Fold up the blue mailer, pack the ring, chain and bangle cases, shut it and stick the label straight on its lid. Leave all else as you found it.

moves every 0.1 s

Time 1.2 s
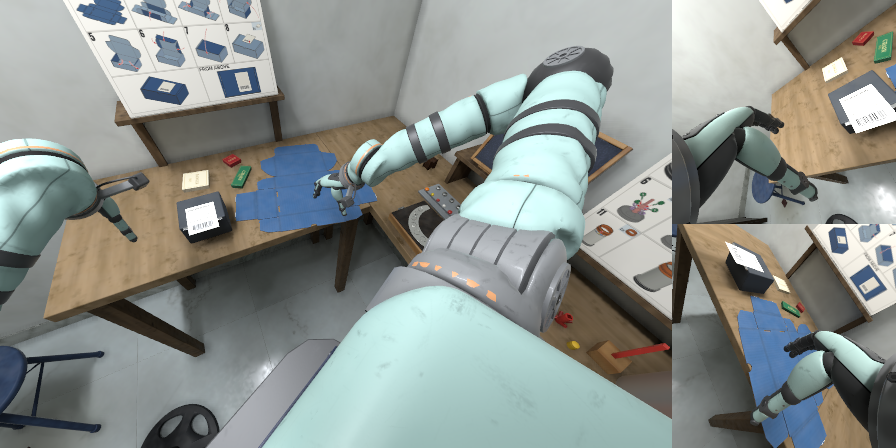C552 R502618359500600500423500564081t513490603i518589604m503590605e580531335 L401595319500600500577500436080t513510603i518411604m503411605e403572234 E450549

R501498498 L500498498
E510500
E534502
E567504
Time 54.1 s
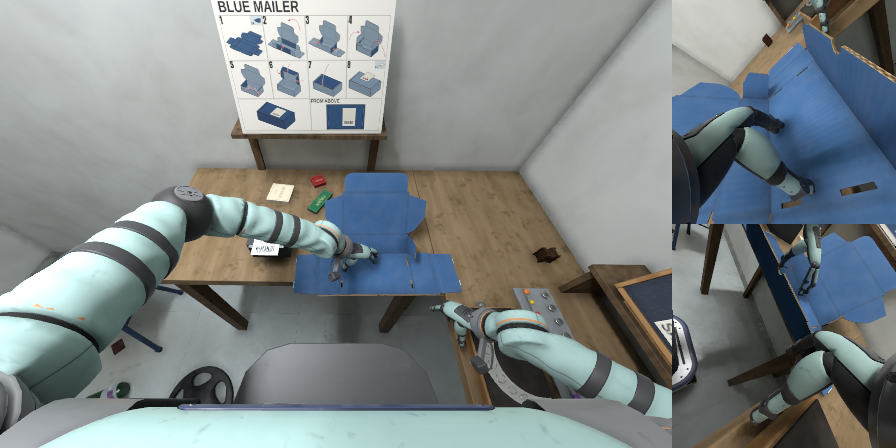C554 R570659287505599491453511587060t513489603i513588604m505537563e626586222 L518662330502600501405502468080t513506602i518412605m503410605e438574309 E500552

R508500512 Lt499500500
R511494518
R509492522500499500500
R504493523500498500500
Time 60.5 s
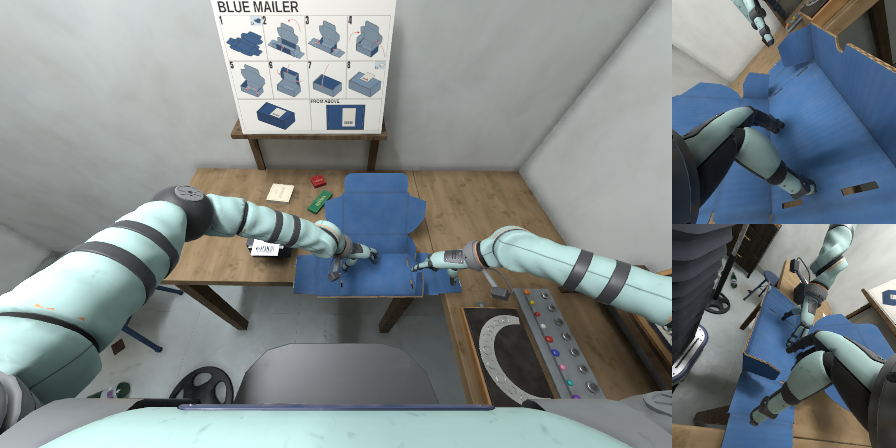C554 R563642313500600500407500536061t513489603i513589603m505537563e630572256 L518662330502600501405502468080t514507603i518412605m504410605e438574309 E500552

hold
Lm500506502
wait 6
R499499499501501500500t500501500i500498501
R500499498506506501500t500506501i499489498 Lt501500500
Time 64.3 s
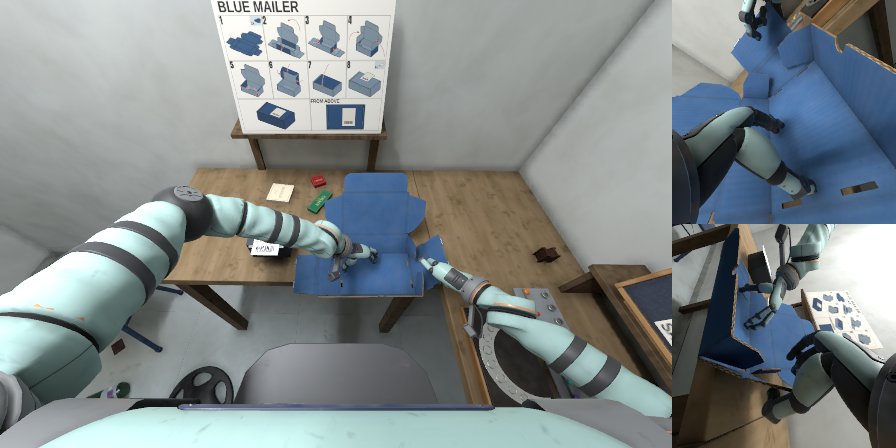C554 R560643319501579562417466544029t513510591i513568592m505537562e623593228 L518662330502600501405503468080t514507603i518412605m503410606e438575309 E500552

R471489498500482487500
R476493497500485490500t499501499 Lm501507502
R483496497499490493500t500501499 Lm501507502
R498499498499499500500t500501499 Lm501507501
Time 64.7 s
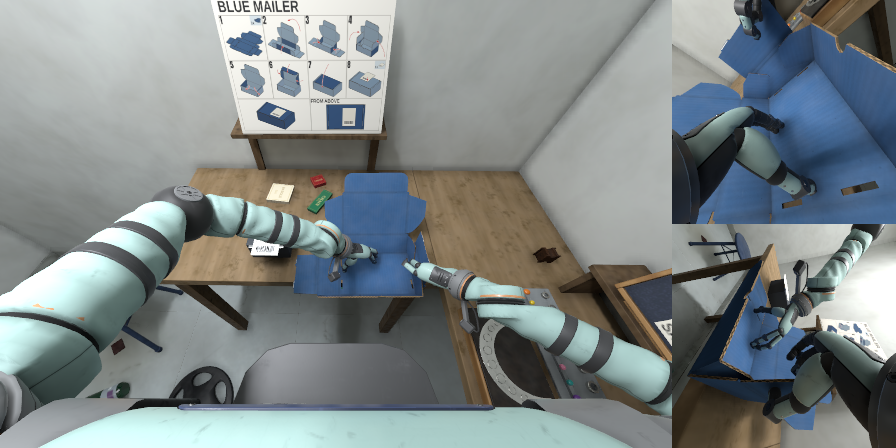C554 R554641318500579562409475532028t512511590i513568592m505537562e626589237 L518662330502600501405503468080t514507603i518412605m504410606e438574308 E500552

R512500497499507506500
R522500491500512510500 Lt499499500
R527498484500515512500t501500500
R523490479500512509500
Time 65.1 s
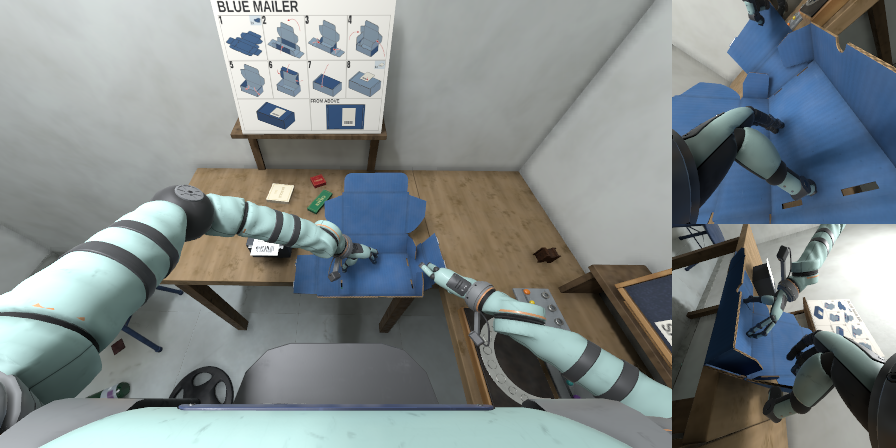C554 R564641313499579561421462548028t512511590i513568592m505537562e624591223 L518662330502600501405502468080t514507602i518412605m503410605e438574309 E500552

R514481479501507504500
R505479486t500499500
R500481494500500500500
R498488499500499499500
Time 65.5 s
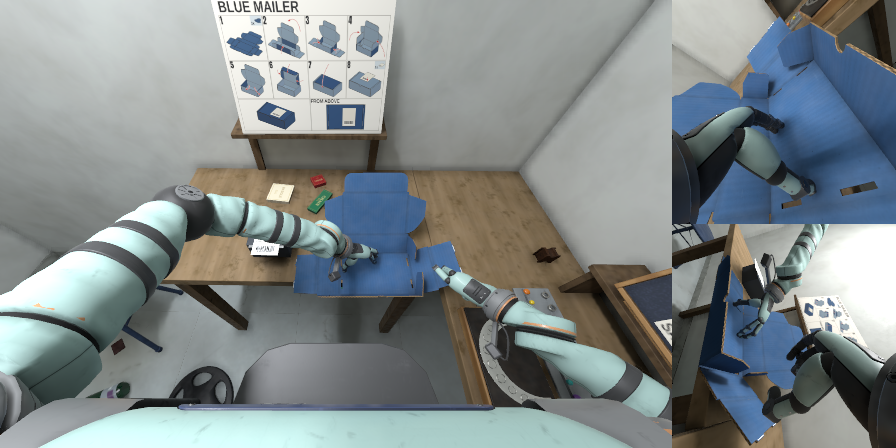C554 R566633308500579561423461550029t513511590i513568592m505537562e625585214 L518662330502600501405502468080t514507602i518412605m503410605e439574309 E500552

hold
hold
Lm501507503
Lt499499500
hold
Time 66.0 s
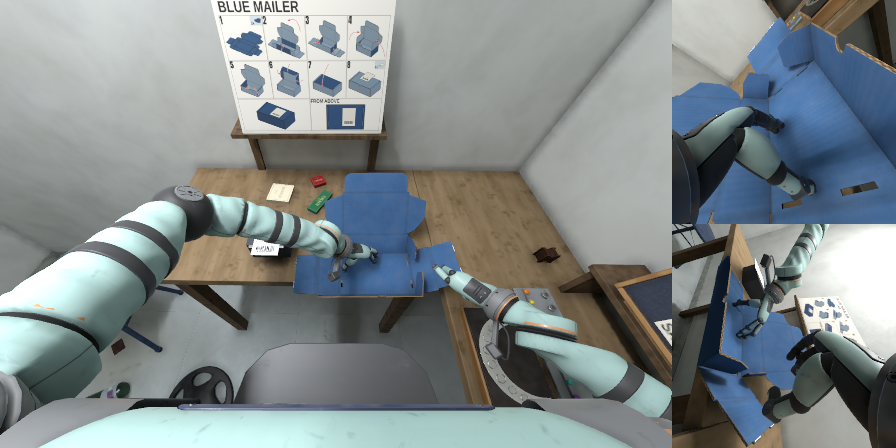C554 R566633308500579562422461550029t513511591i513568592m505537562e625585214 L518662330502600501405502468080t514507602i518412605m503410605e438574309 E500552

hold
hold
Lm501508502
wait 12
Lt499499500m502508501
hold
hold
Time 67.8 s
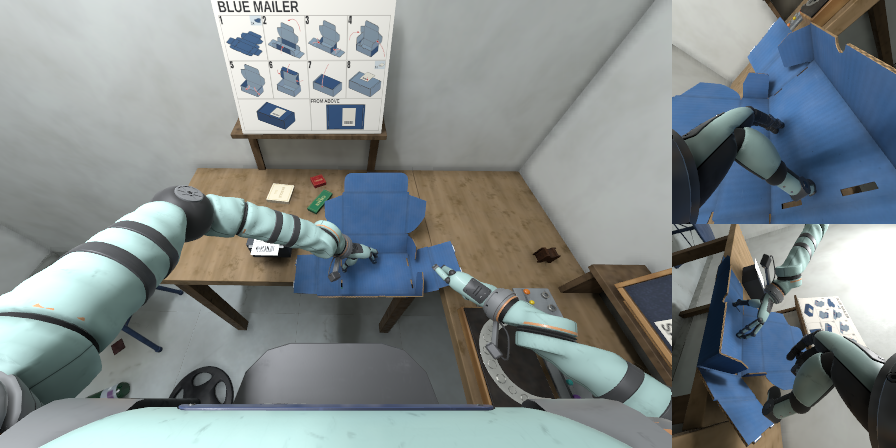C554 R566633308500579562422461550029t513511591i513568592m505537562e625585214 L518662330502600501405502468080t514507602i518412605m503410605e438574309 E500552

hold
hold
hold
Lm501508502
Lm501508503
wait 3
Lt499499500
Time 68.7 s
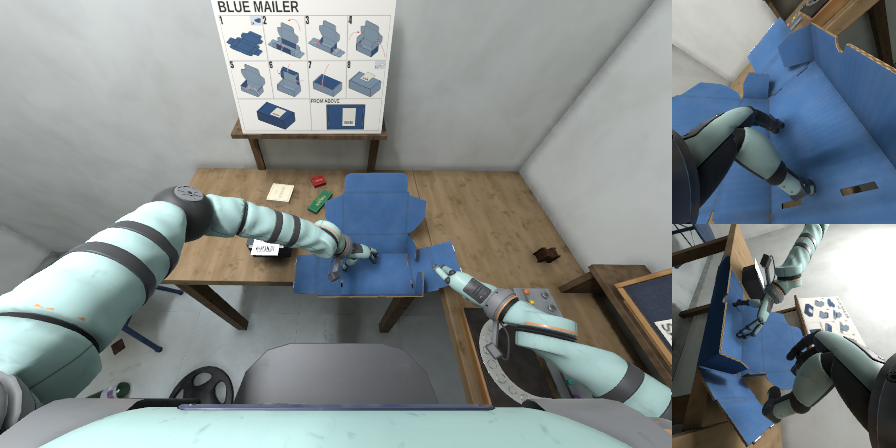C554 R566633308500579562422461550029t513511591i513568592m505537562e625585214 L518662330502600501405503468080t514507602i518412605m503410605e438575309 E500552

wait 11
Ri500501500
Rt501495505i500508503m500502506
Rt501484509i501523504m498515524
Rt501472507i503533500m498546534
Rt499466496i505530496m498565523
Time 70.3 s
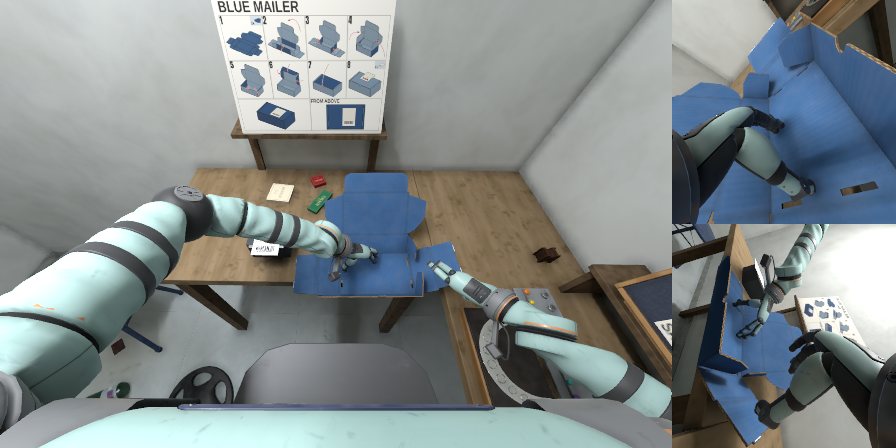C554 R566633308500579562422461550076t514490600i514595595m503562594e625585214 L518662330502600501405503468080t514507602i518412605m503410605e438575309 E500552

Rt499473491i504518495m500560504
Rt499485490i503510496
hold
Rt500498497
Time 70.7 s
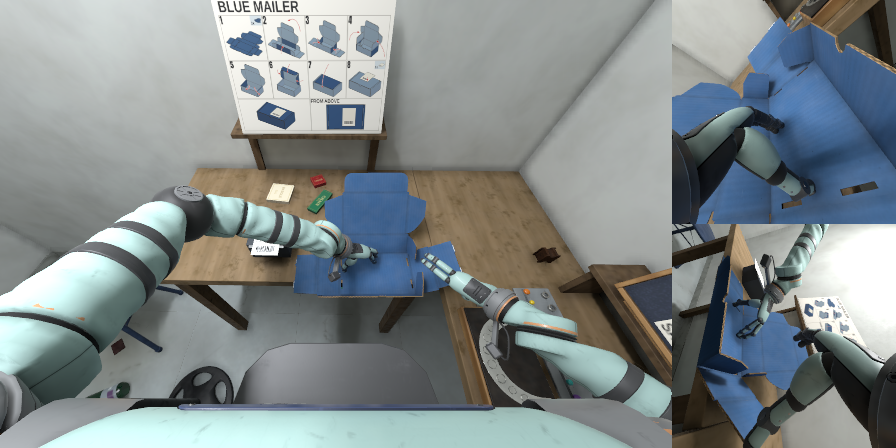C554 R566633308500579562422461550081t513469589i518610590m503610591e625585214 L518662330502600501405503468080t514507602i518412605m503410605e438575309 E500552

hold
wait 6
R498498505494502500500t500501501i500498501m500499501 L497497496497497505500
R495497510487505501500t500507506i500493506m500493506 L496487494496494508500
R492497516481508501500t500511509i500488509m500488509 L495473493495492510500t499503502m501507501e502474509
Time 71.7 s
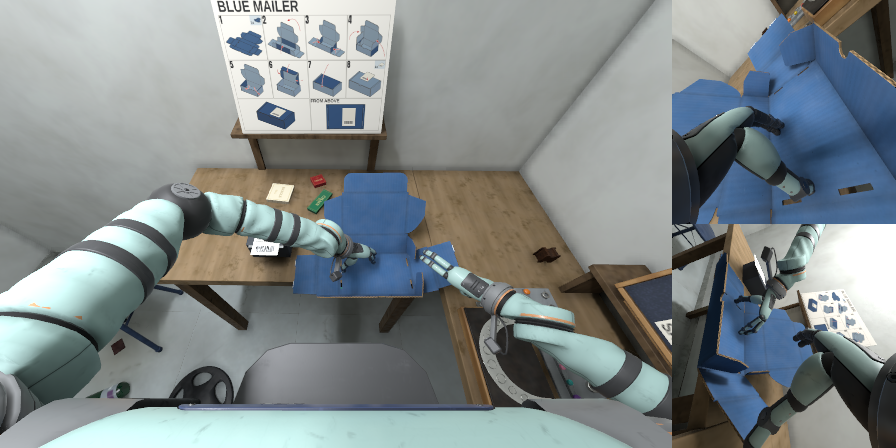C554 R565633310501584554425466556081t513470590i518608592m503608593e626584219 L517660329497600498407497464079t513506602i518412605m504416607e437573309 E500552

R490496519476510500500t500511509i500489509m500488509 L493462491496490510500t500504501m500496498e500466510
R489496520473510500500i500487508m500488508 L488461488497489507500m499493498
R488497519473510501500t500504502m500490506 L482464485499490502500
R483500519474512501500t500504502i500492504m500494503 L473470485501492498500t500501500
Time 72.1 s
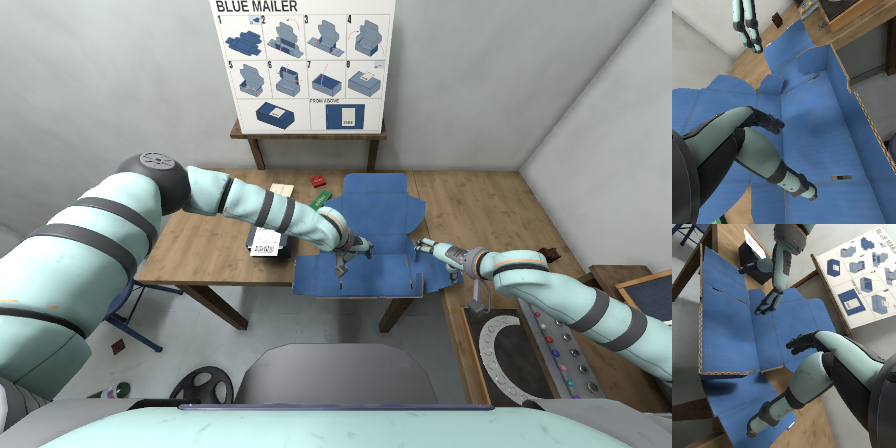C554 R561633317506598517435491576081t513481599i518593602m503594604e627585243 L511644324489599493414487450080t513510603i518412605m504412606e431561311 E500552

R477503518476513500500t500506503m500496502 L466477486503494495500
R471509512483513500500t500507504 L460486489504495494500m500499500
R466515506491513500500t500504501i500495502m500495501 L457493494504495494500
R466521502496513499500t500499500i499500500m500499500 L456496495503495495500
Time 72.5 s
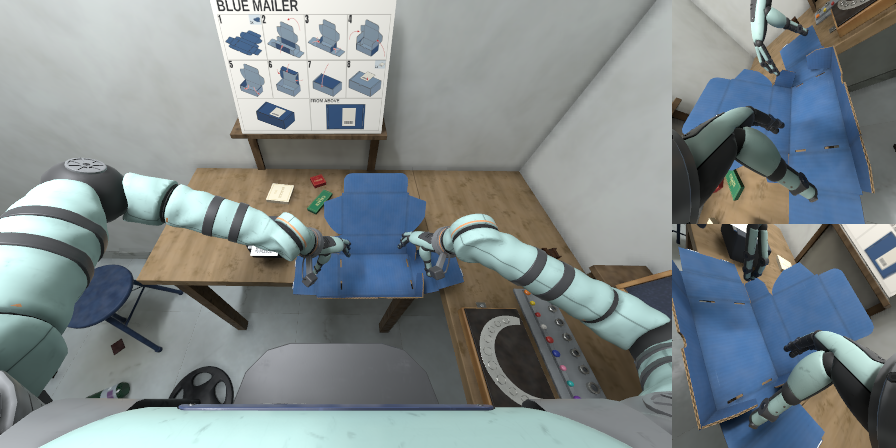C554 R549638322506599489452512587081t513487602i518588604m503589605e617593261 L496638319498600498418497443080t512511603i518412605m504410605e411561305 E500552

R470525501499511499500t500502501i500501500 L458497496503495495500
R479531500500508499500 L466498497503496496500
R488535500500505500500m500501500 L476499498502498498500e478497485
R494531500500503500500 L488499498501499499500e490496493
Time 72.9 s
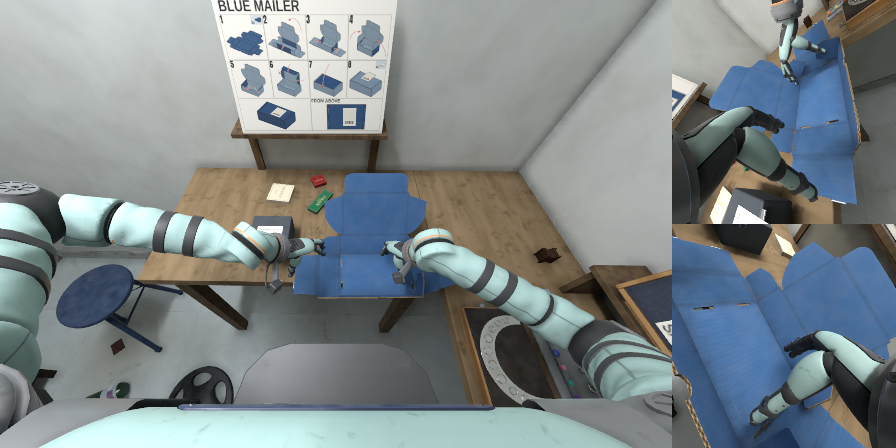C554 R540651323505599486464515592081t513489603i518589604m503589605e606604263 L481637319504600503422505438080t512511603i518412605m504410605e396561296 E500552

R498523500501502500500
R500515499
R500511498
R500509499
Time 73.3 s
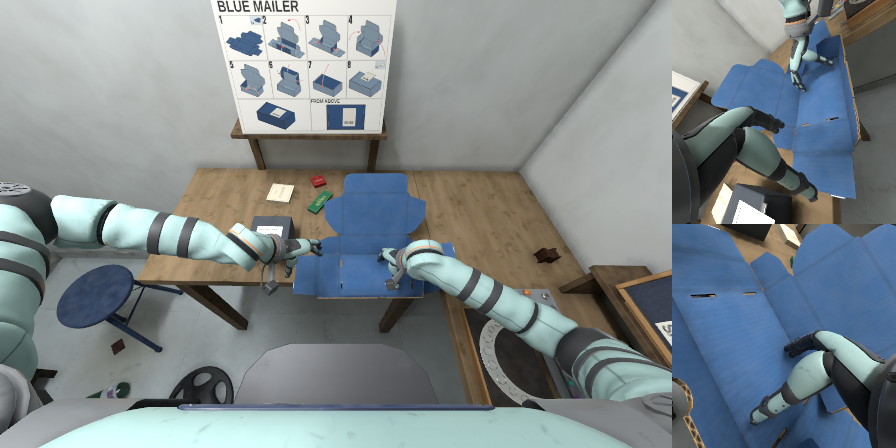C554 R538660323505599486466514593081t513489603i518589604m503589605e602607261 L480637319504600503422505438080t512511603i518412605m504410605e394561295 E500552

R500508499
hold
Rm500502501
R501506499m501502501
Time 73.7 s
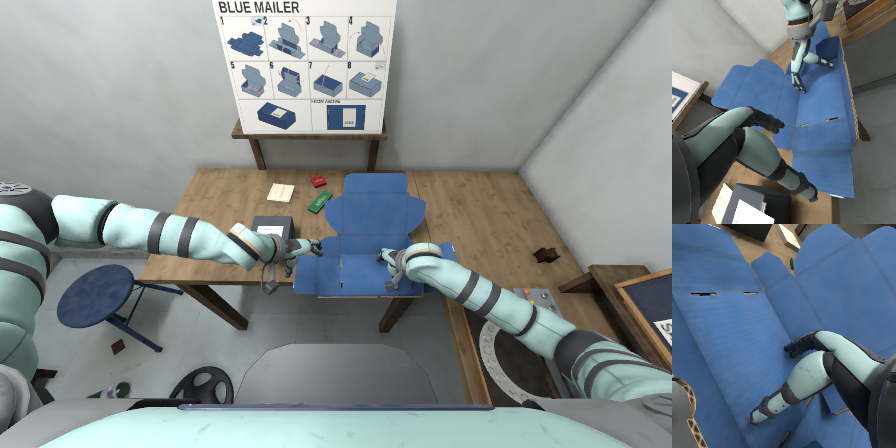C554 R538661324505599489466512593081t513489603i518589604m503589604e603608262 L480637319504600503422505438080t512511603i518412605m504410605e395561296 E500552

hold
hold
Rm501503501
L501499501
Rm501504502
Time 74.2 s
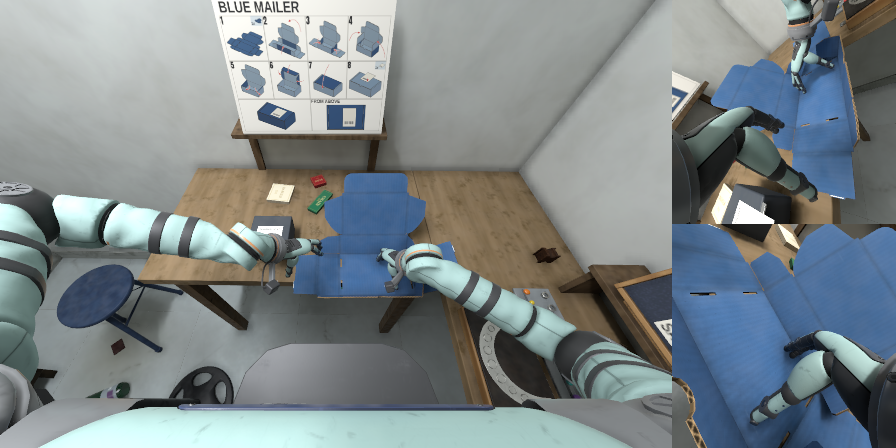C554 R538661324504599490466511593081t513489603i518589604m503588604e602608261 L481637319504600503422505438080t512511603i518412605m504410605e395561296 E500552

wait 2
Rm502505501
L500499501
Rm502506500 Lm500501500
Li498499499m500515499
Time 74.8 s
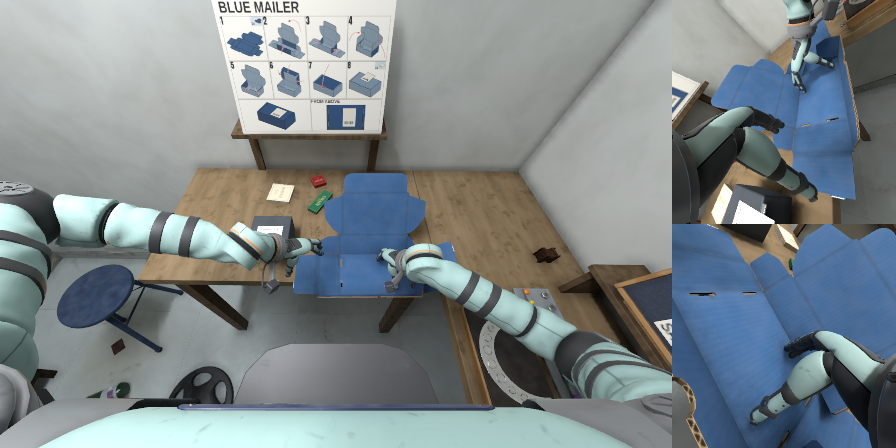C554 R538660324504599490466511593081t513489603i518589604m503588606e602608261 L481637320504600503422505438080t512511603i518412605m504411605e395561296 E500552

Li497499499m500537489
Rm501506500 Li496499499m501548469
Rm501507500 Lm501535462
Li498497499m501517472
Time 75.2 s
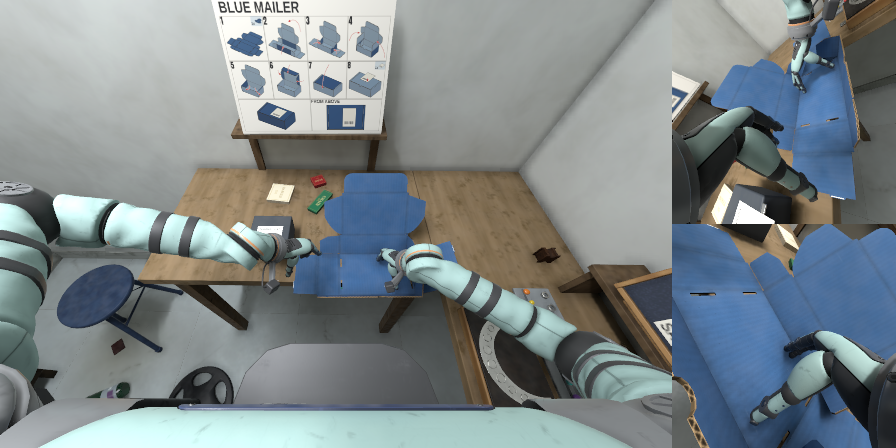C554 R538660324504599490466511593081t513489603i518589604m503589606e602608261 L481637320504600503422505438060t512511603i514415605m505461572e395561296 E500552

Rm502507499
Lm501502494
Lm501500496
Rm501507499 L499500502499496499500
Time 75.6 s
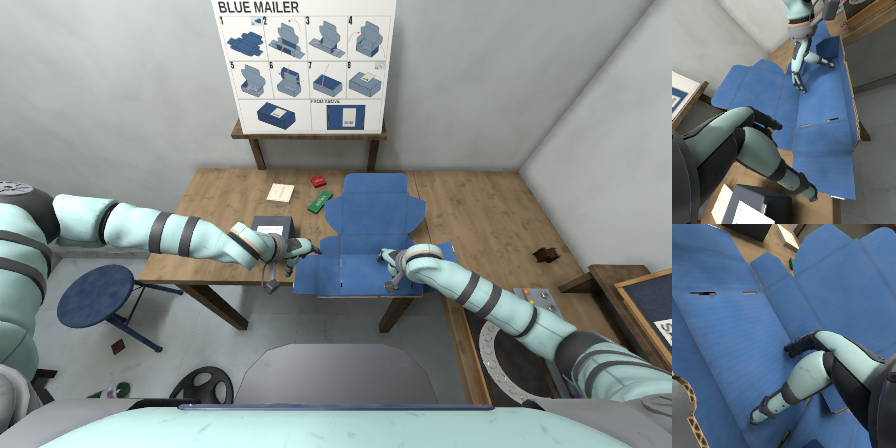C554 R538661324504599490466511593081t513489603i518589604m504589605e602608261 L481637320504600503422505437060t512511603i513412604m505464563e395561296 E500552

L497502503498490497500
Rm501508500 L495508511496483495500
L494515523494478494500
L496521535492480494500
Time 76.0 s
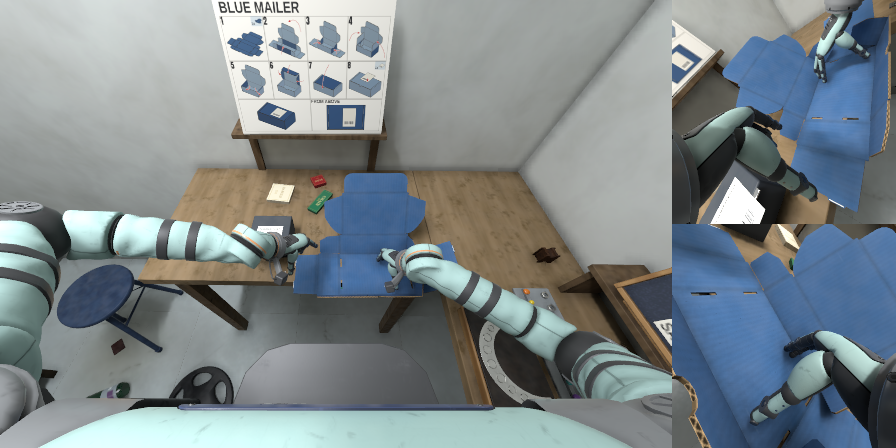C554 R538661324505599490466511593081t513489603i518589604m503589605e603608261 L479643327511599497442504419060t512511603i513411604m506463563e394568294 E500552

L499526545491486494500
L501524543492497495500
L504519530494508495500
L506516519495514495500
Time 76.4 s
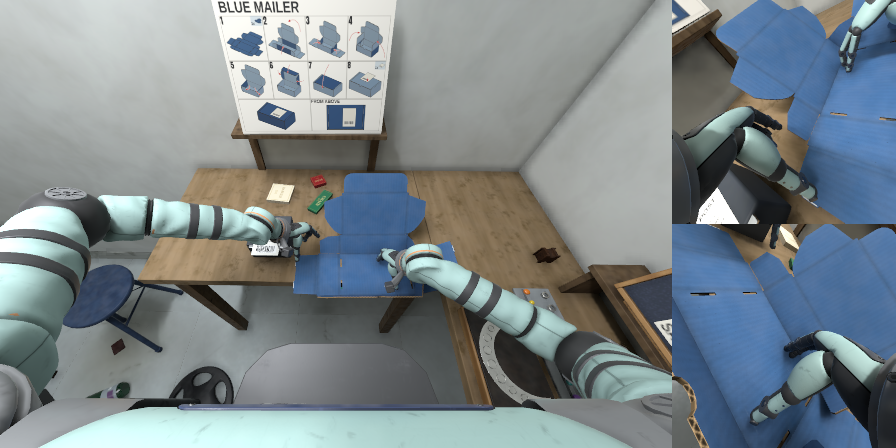C554 R538661324504599490466511593081t513489603i518589604m503589605e602608261 L480653341519597484441498419060t512511603i513411604m506463563e404568300 E500552

Rm502509499 L506514516497516496500
L504510517499515496500e567462531
L502506515499514497500e559480519
L503506506498509499500e532499507
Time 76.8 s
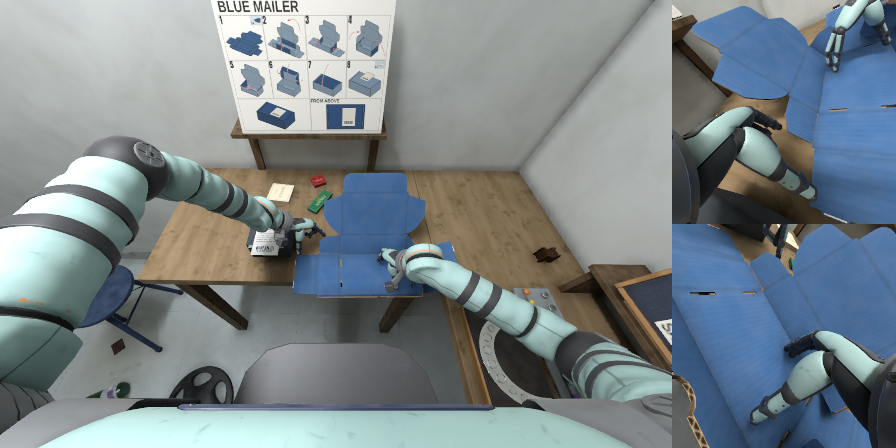C554 R538660324504599490466511593081t513489603i518589604m504589605e602608261 L482657347520595478425500434060t512511603i513411604m506463563e428555312 E500552

Rm501509499 L503507498499504500500e510506501
L497502491500510500500e499501499
L491495485501516501500e494495500
Rm501510499 L493492481504514503500e487489499
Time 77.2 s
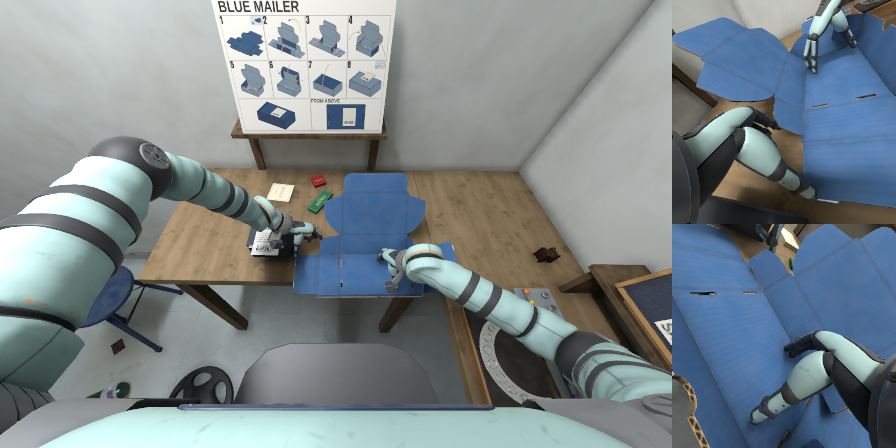C554 R538660324504599490466511593081t513489603i518589604m504589605e603608261 L480658342515596476415500447061t512511603i513411604m506463563e430555313 E500552

Rm501510499 L500491477507508505500
L507491475510503506500
L511492476511501506500
L515493480511501507500
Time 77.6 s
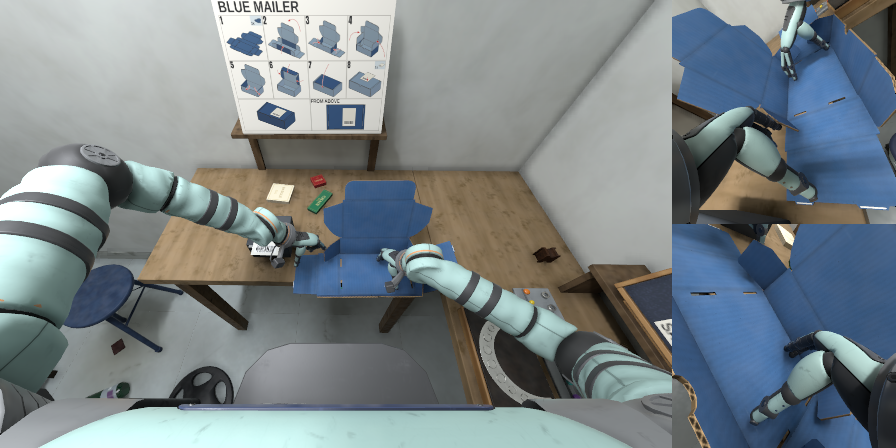C554 R538660324504599490466511593081t513489603i518589604m504589605e603608261 L484654332505600491413500451060t512511603i512411604m506463563e416556309 E500552

L518494485511501506500
L521495491507500503500i501499500
L524498497502500501500
Rm501510498 L525502501
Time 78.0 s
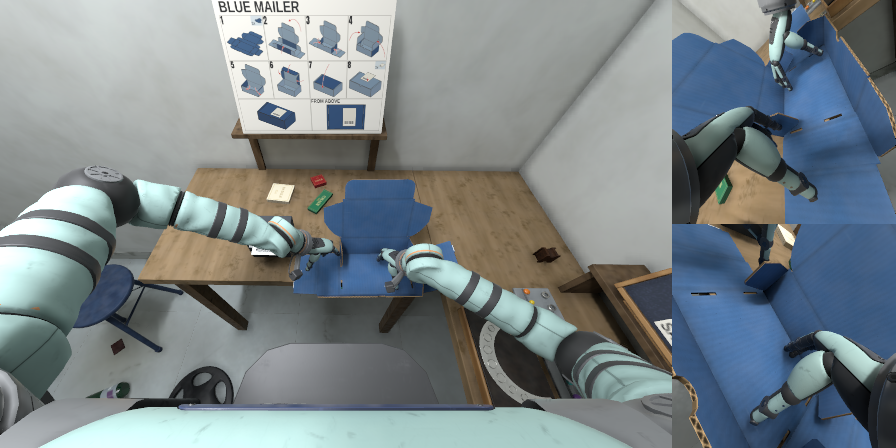C554 R538660324504599490466511593081t513489603i518589604m503589605e603608261 L493653329500600499412500452060t512511603i513412604m506463563e415564307 E500552

L523504505
L520506510
Rm501510499 L518509513
L513509512
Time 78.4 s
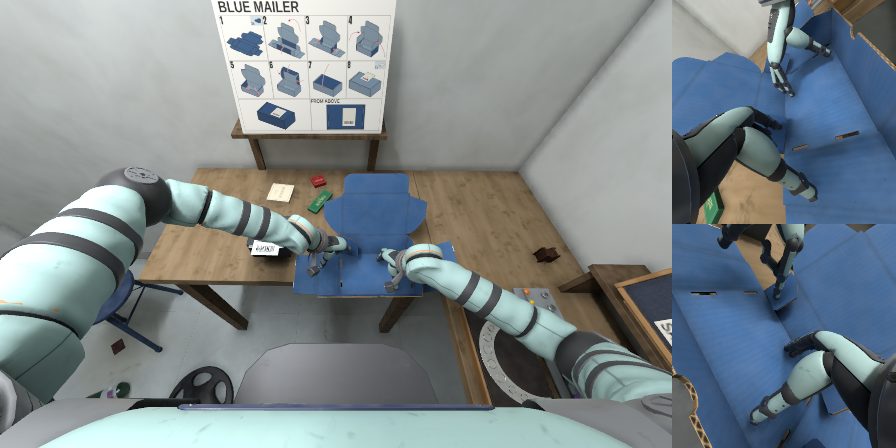C554 R538661324504599490466511593081t513489603i518589604m503590605e602608261 L502657333500600499412499452060t512511603i513412604m506463563e425566310 E500552

Rm501510499 L507506510501500500500i500498499
L503503506
L499500501
L494495496i500497499
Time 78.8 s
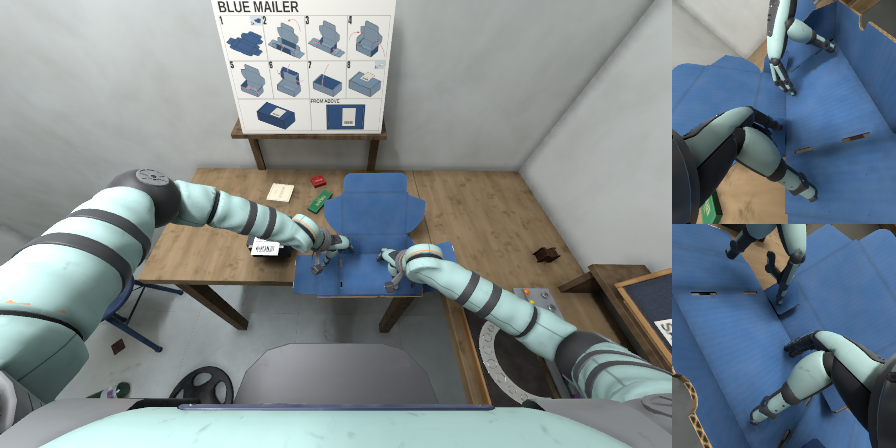C554 R538660324504599490466511593081t513489603i518589604m504590605e602608261 L503658334500600500412500452060t512511603i513413604m506463563e428567310 E500552

L490491492
L485484489
L483477488
L489470493
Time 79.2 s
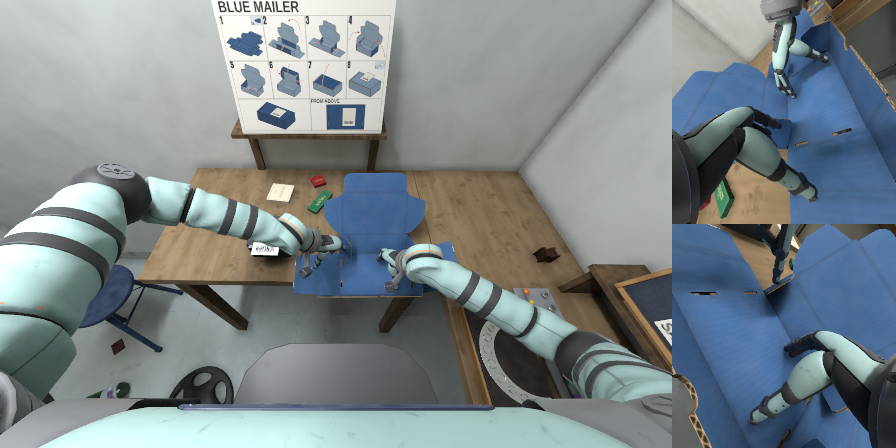C554 R538660324504599490466511593081t513489603i518589604m503590605e602608261 L497649330500600500412500452061t512511603i513410603m506463563e419564309 E500552

L496466499i499501500
L499470501
L500479501
L500489501
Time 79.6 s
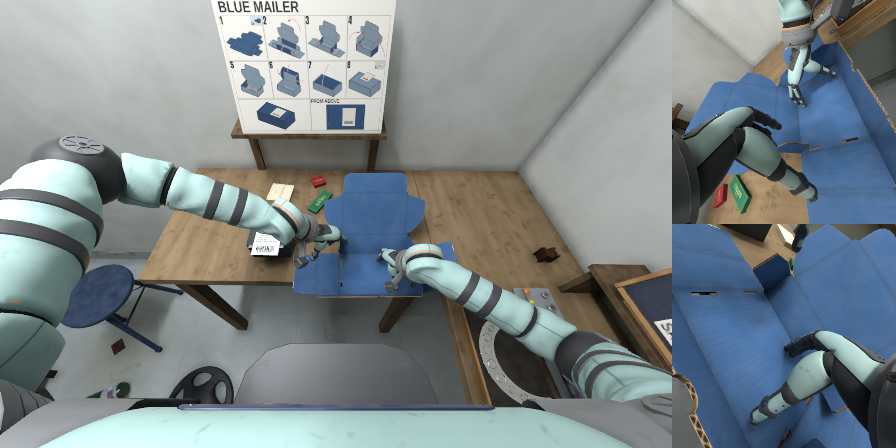C554 R538660324504599490466511593081t513489603i518589604m504590605e602608261 L496638330500600500412500452061t512511603i512411603m506463563e416553309 E500552

Rm501510500
hold
hold
hold
L500499501
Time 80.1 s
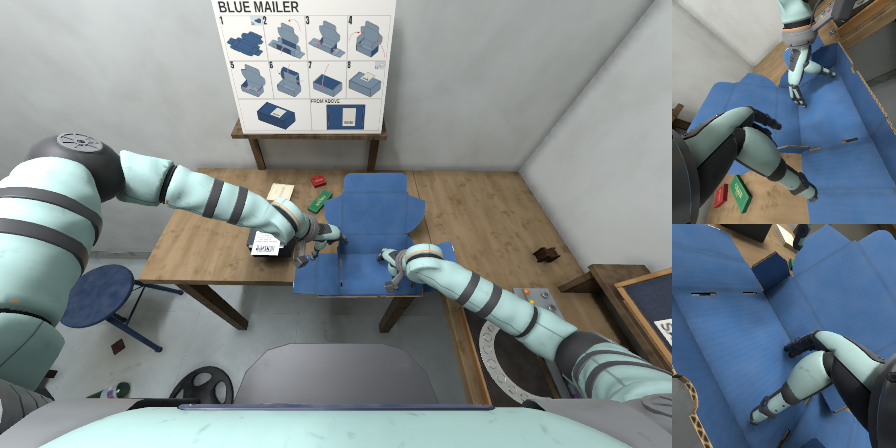C554 R538660324504599490466511593081t513489603i518589604m503590606e602608261 L497638330500600500412500452061t512511603i512411603m506463563e416552310 E500552

Rm500511498
hold
hold
Rm501511497
hold
hold
hold
hold
hold
hold
hold
Rm501510499
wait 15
L497501490499497500500
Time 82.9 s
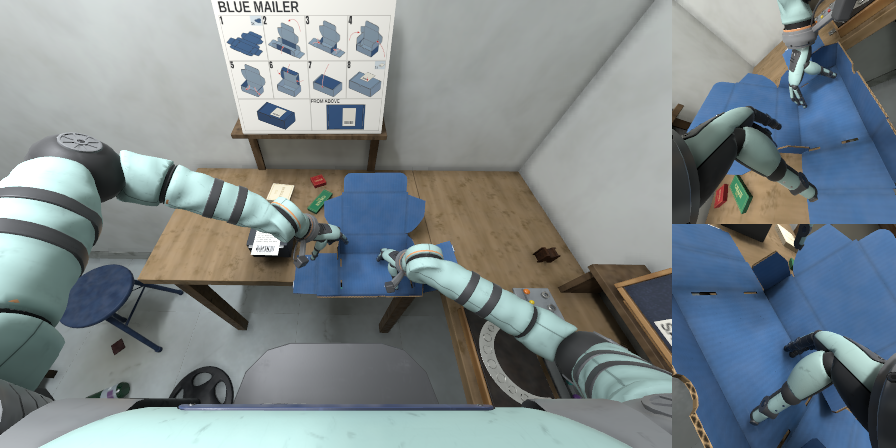C554 R538660324504599490466511593081t513489603i518589604m503590605e602608261 L497638330500600500412500452061t512511603i512411603m506463563e416552310 E500552

L495503477499494500500
Rm500510499 L492505465500491500500
L490506456500488500500
L490506452500487500500
